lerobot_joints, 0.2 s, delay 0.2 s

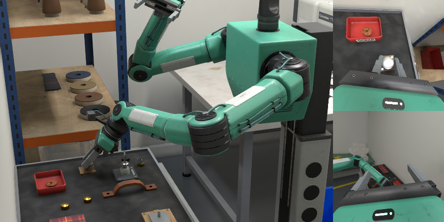R joints 70 20 -20 135 -116 82 10, 448 -31 476, 53 84 -11, 81 -46 36, 110. L joints 82 36 -95 101 -136 61 68, 707 119 36, 64 -13 -76, -19 -98 1, 32. Torso joints 702. Camera 792 1690 817, -20 -91 -37, -98 22 -1
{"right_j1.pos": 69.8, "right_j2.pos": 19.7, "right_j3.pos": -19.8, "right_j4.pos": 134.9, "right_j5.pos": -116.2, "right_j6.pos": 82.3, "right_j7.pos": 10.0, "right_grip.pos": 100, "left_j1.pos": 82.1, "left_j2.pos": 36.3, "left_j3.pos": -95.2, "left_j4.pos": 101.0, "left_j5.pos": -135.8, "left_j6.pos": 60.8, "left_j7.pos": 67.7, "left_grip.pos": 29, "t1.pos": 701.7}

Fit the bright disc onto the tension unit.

{"right_j1.pos": 69.8, "right_j2.pos": 19.7, "right_j3.pos": -19.9, "right_j4.pos": 135.0, "right_j5.pos": -116.3, "right_j6.pos": 82.3, "right_j7.pos": 10.1, "right_grip.pos": 100, "left_j1.pos": 86.3, "left_j2.pos": 42.8, "left_j3.pos": -94.0, "left_j4.pos": 112.2, "left_j5.pos": -133.2, "left_j6.pos": 67.0, "left_j7.pos": 70.4, "left_grip.pos": 20, "t1.pos": 702.0}
